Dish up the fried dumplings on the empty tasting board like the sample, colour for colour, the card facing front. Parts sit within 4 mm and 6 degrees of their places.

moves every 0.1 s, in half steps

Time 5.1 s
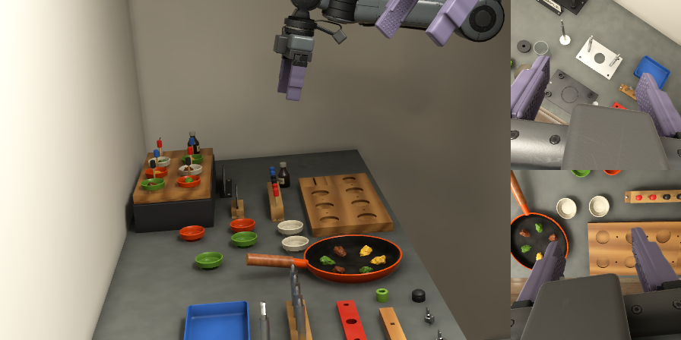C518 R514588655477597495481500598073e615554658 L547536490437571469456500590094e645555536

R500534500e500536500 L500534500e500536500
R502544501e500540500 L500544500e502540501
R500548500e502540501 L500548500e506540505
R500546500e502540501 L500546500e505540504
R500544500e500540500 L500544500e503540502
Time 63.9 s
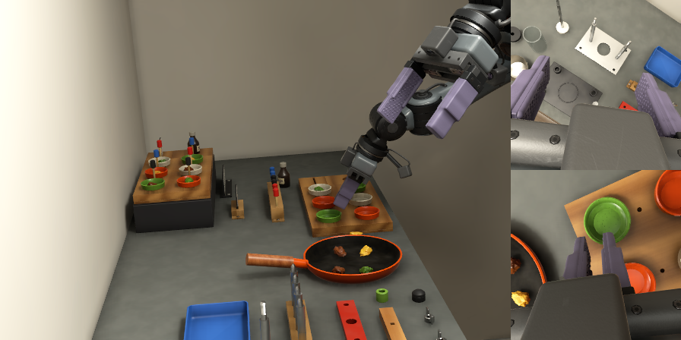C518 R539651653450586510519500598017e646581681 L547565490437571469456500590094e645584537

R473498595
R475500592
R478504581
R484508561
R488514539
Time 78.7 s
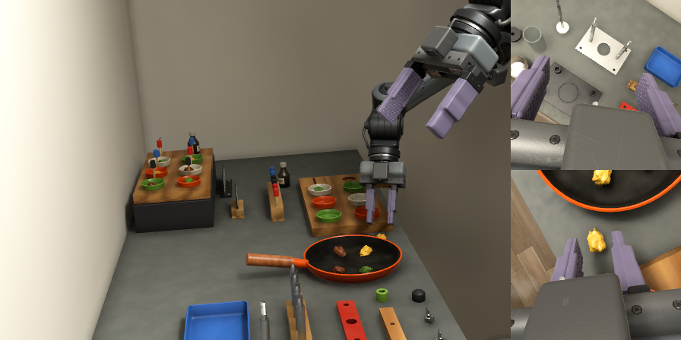C518 R558657635485586451404500529034e635576699 L547565490437571469456500590094e645584536

hold
R500500497
hold
hold
hold
R499506494500500500497
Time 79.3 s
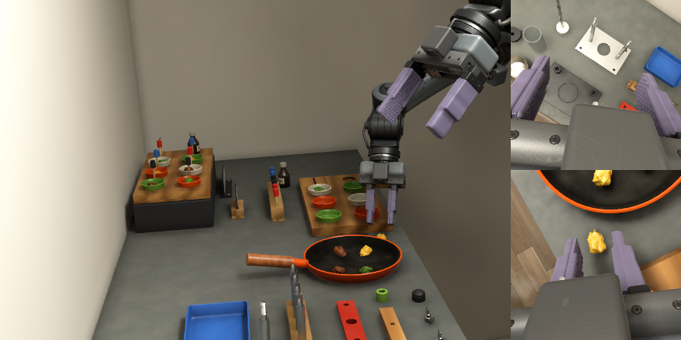C518 R558658635485586451404500529034e635576699 L547565490437571469456500590094e645584536

R500514487
R498530489
R500540497
R500528500
R499510502500500500497
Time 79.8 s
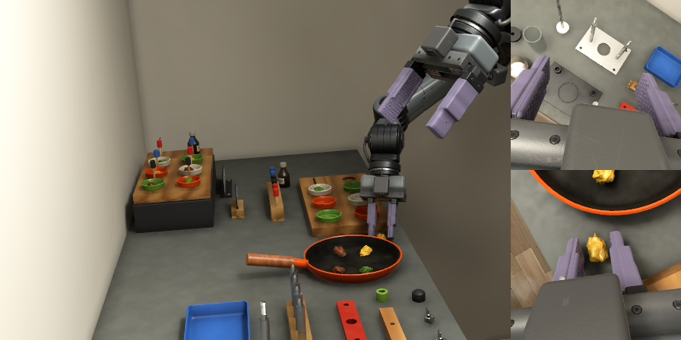C518 R558665633485586451404500529028e633577696 L547565490437571469456500590094e645584536

hold
R500500500500500500497
hold
R500500500500502500497
hold
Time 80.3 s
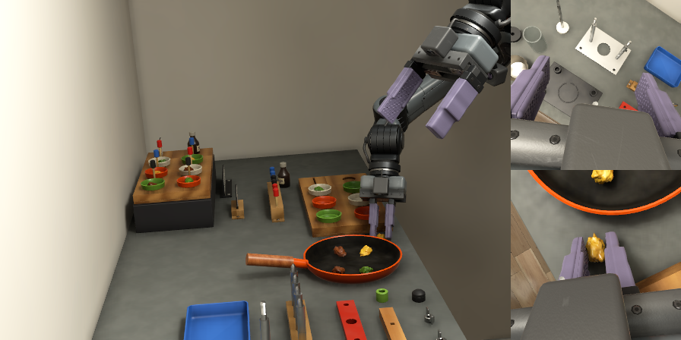C518 R558665633485586451405500530022e633578696 L547565490437571469456500590094e645584536

R500500500500500500497
hold
R500500500500500500497
hold
R500500500500500500497
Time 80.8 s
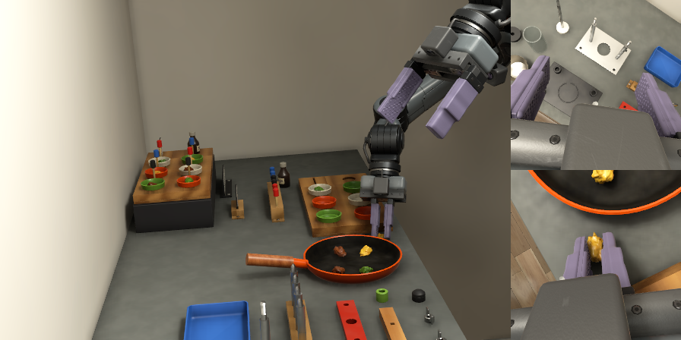C518 R558665633485586451405500530014e633578696 L547565490437571469456500590094e645584536

hold
hold
R499488502500512500500
R495472506500528500500
R491460516500538500500e553498490
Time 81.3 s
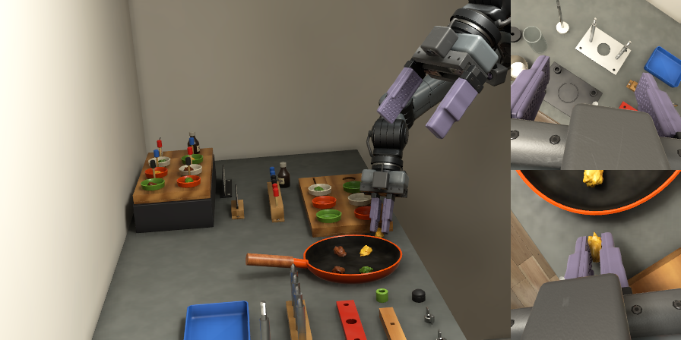C518 R558662634480586453408500540014e637577696 L547565490437571469456500590094e645584537

R482452527500546500500e556496490
R472454544500550500500e548494494
R462462559500550500500
R458476568500550500500
R457488573500550500500
